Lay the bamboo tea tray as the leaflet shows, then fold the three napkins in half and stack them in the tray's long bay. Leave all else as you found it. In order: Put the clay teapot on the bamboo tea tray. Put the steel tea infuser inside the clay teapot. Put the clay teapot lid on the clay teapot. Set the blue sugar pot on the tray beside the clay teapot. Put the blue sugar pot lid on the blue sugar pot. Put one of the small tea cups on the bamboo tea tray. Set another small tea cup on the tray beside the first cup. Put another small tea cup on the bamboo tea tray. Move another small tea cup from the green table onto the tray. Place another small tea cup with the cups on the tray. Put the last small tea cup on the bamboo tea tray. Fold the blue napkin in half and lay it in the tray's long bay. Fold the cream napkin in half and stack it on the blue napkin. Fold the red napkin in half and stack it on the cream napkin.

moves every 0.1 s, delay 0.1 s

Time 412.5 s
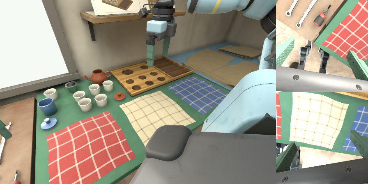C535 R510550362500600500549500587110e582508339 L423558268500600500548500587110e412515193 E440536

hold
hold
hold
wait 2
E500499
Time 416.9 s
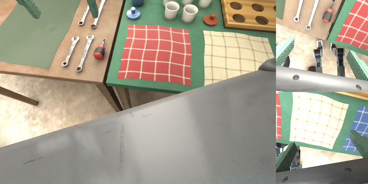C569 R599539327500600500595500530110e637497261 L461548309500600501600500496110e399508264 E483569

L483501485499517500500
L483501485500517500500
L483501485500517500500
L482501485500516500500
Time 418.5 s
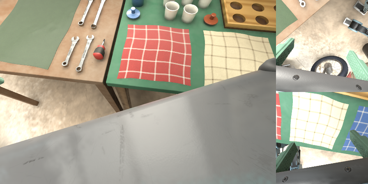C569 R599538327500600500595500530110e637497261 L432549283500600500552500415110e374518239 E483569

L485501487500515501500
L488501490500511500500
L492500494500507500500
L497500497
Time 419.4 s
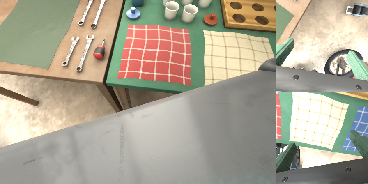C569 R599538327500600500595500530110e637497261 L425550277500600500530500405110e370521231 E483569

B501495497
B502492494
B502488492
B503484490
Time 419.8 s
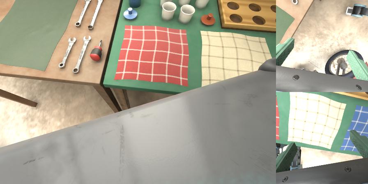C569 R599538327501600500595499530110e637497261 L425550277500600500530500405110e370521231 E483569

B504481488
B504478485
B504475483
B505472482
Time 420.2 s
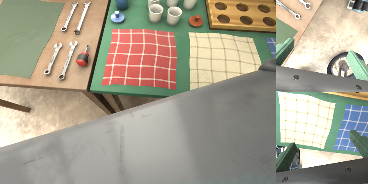C569 R599538327501600500595499530110e635497261 L425550277500600500530500405110e368521230 E483569

B505470480
B505468478
B506466477
B506464477
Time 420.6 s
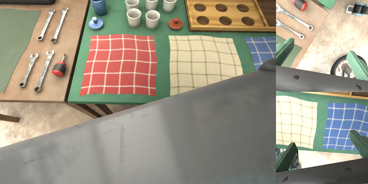C569 R599538327500600500595500530110e637497261 L425550277500600500530500405110e370521231 E483569

B506463476
B507462474
B507461474
B507460474
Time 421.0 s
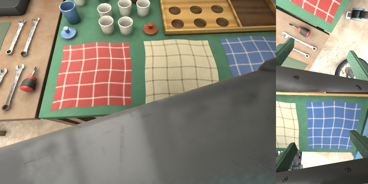C569 R599538327500600500595500530110e637497261 L425550277500600500530500405110e370521231 E483569

B507460474
B506460474
B506461474
B506462474
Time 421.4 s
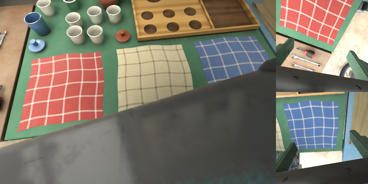C569 R599538327500600500595500530110e634497261 L425550277500600500530500405110e368521229 E483569

B506464475
B506465477
B506466478
B506468479
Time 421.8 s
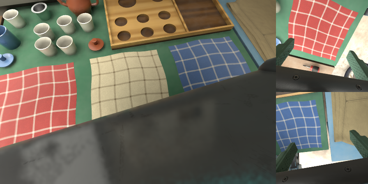C569 R599538327500600500595500530110e634497261 L425550277500600500530500405110e368521229 E483569

B505471481
B505474483
B504477484
B504480486
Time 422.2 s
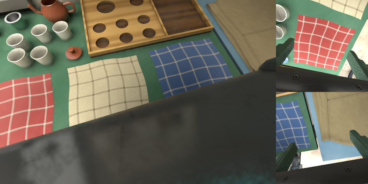C569 R599539327500600500595500530110e636497261 L425550277500600500530500405110e370521231 E483569

B503482488
B503485491
B502489493
B501493495
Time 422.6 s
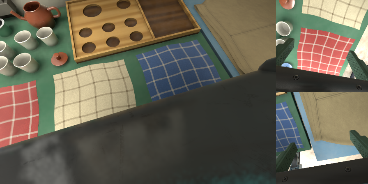C569 R599539327500600500595500530110e636497261 L425550277499600500530500405110e369521231 E483569

hold
hold
hold
hold
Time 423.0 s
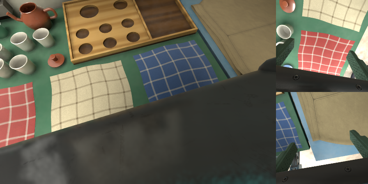C569 R599538327500600500595500530110e637497261 L425550277500600500530500405110e370521231 E483569

hold
hold
E505490
E515465
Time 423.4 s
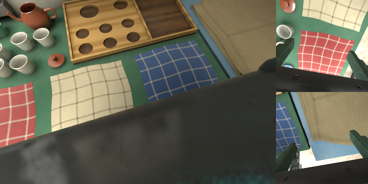C568 R600539326500600500595500530110e637497260 L425550277500600500530500405110e370521232 E483568

E529432
E542401
E550384
E550385
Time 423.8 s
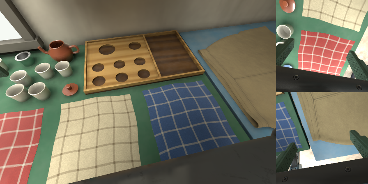C548 R612545305500600500599500515110e639503235 L432556283500600500515500401110e371527246 E492548

E541405
E526438
hold
hold
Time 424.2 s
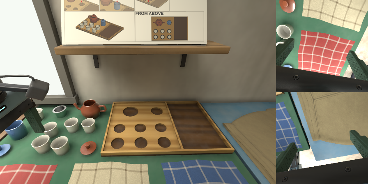C530 R622552287500600500600500502110e638510213 L440563289500600500502500400110e374534262 E499530

hold
hold
hold
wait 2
B508500500
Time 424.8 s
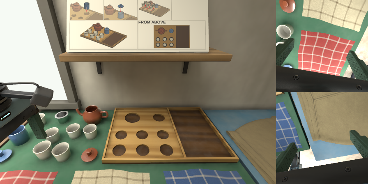C528 R622552286500600500600500501110e638511212 L441564290500600500501500400110e374535263 E500529

B524500500
B539499501
B547498501
B546498500
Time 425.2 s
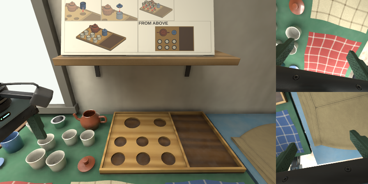C528 R622552286500600500600500501110e638511209 L441564290500600500501500400110e375535260 E500528

B535499500
B518500500
hold
hold
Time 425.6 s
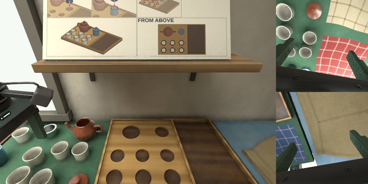C529 R622552286500600499600500501110e638511211 L441564290500600500501500400110e375534261 E500529

hold
hold
hold
hold
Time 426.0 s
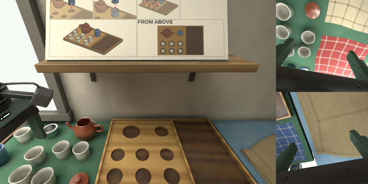C528 R622552286500600500600500501110e638511211 L441564290500600500501500400110e374535262 E500529

hold
E504504
E520520
E539540
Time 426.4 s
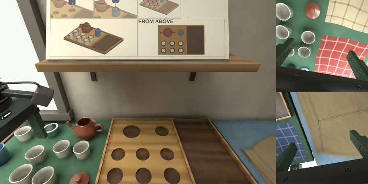C530 R623552283500600500600500499110e638510209 L442563291500600500499500400110e375534265 E501530

E549549
E539539
hold
hold
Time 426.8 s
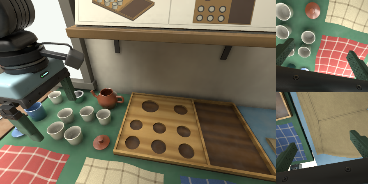C539 R631548263500600500598500482110e633507187 L454559301500600500482500402110e384530287 E511540

hold
hold
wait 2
L497503504
L493506509500501500500e495499495
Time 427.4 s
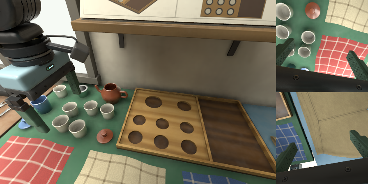C540 R631548262500600500598500481110e632506186 L455559302500600500481500402110e384530288 E512540

L488511517500502500500e491500492
L483515523500503500500e489507492
L480518528500504500500e488511492
L478519530500504500500
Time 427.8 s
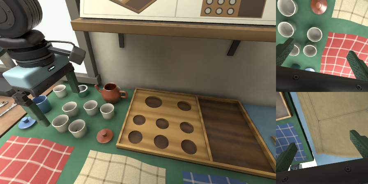C540 R631548262500600500598500481110e632506186 L448565312500600500476500403110e380533285 E512540

L478520530501503500500
L479520530501503500500
L482520532501504500500
L488519533500504500500
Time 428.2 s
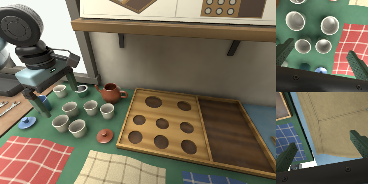C540 R631548262500600500598500481110e632506186 L438574325500600500471500404110e377538283 E512540

L497518534500503500500
L505517535501503500500
L510516536501503500500e521501518
L512516537501503500500
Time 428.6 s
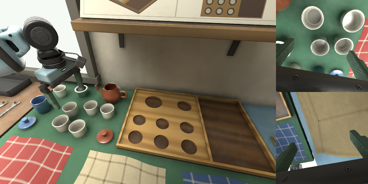C540 R631548262500600500598500481110e632507186 L439582340500600500467500406110e383541289 E512540

L513516538501503500500
L513518538501503500500
L513515536501503500500
L512514532501503500500
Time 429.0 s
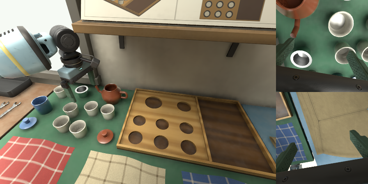C540 R631549262500600500598500481110e632507186 L444590356500600500462500407110e395544297 E512540

L510510524
L507506515501501500500
L504502507
hold
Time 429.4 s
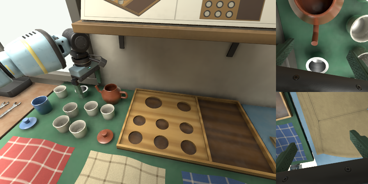C540 R631549262500600500598500481110e632507186 L446593363500600500460500408110e402545301 E512540

L500500500500500500500
hold
hold
L508500500
L516501499
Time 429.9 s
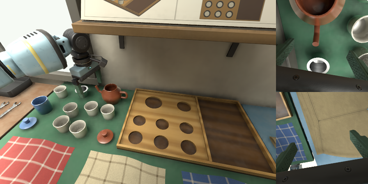C540 R631549262500600500598500481110e633507186 L447593363500600500460500408110e402545301 E512540

L527502498
L533503497
L536504496
L534505496
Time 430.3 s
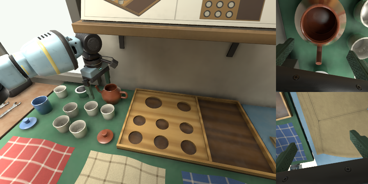C540 R631549262500600500598500481110e632507186 L460594362500600500460500408110e410546304 E512540

L527510496
L518514497
L509517498e505506501
L503518499e501505500
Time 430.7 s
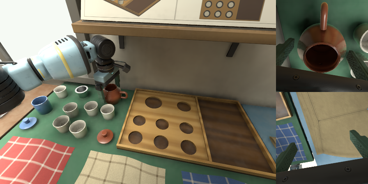C540 R631549262500600500598500481110e632507186 L469600361500600500460500408110e416548306 E512540

L501515499
L500511500
hold
hold
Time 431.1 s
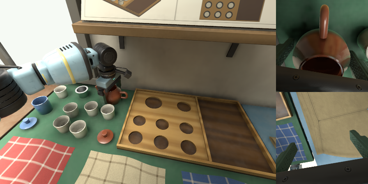C540 R631549262500600500598500481110e632507186 L469605361500600500460500408110e416550306 E512540

L500500500
hold
L500500500500500500495
hold
L500500500500500500495
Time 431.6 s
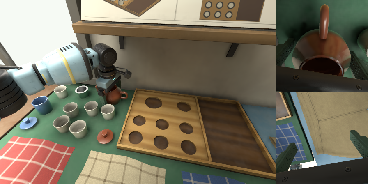C540 R631549262500600500598500481110e632507186 L469605361500600500460500408105e416550306 E512540

hold
L500500500500500500495
hold
L500500500500500500495
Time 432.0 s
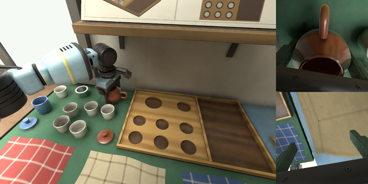C540 R631549262500600500598500481110e632507186 L469605361500600500460500408095e416550306 E512540

hold
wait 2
L500497500500500500495
L500492500
L501485500
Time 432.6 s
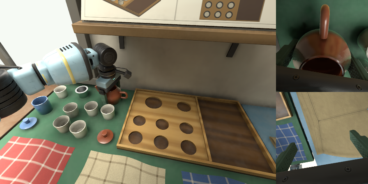C540 R631549262500600500598500481110e633507186 L469604361500600500460500408094e416550306 E512540

L501481500500499500500
L504482500500495500500
L507487499500490500500
L511493499500486500500
